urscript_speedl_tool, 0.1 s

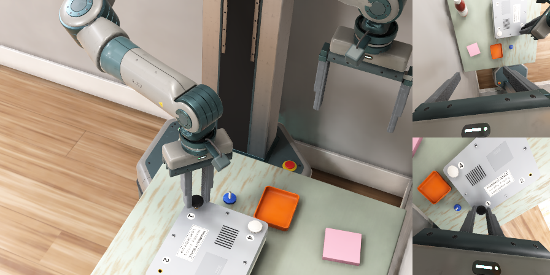R 0 1122 889, 0 100 0, -92 0 -38, 29. L 289 881 900, 0 100 0, -91 0 40, 128. Camera 1212, 1 73 69, 100 -2 0

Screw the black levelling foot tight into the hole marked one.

speedl(in_tool([0.000, 0.000, 0.000, 0.01, 0.00, 2.08]), a=5) # right
rq_move(206) # right
speedl(in_tool([0.000, 0.000, 0.000, 0.00, 0.00, 0.00]), a=5) # left
rq_move(0) # left
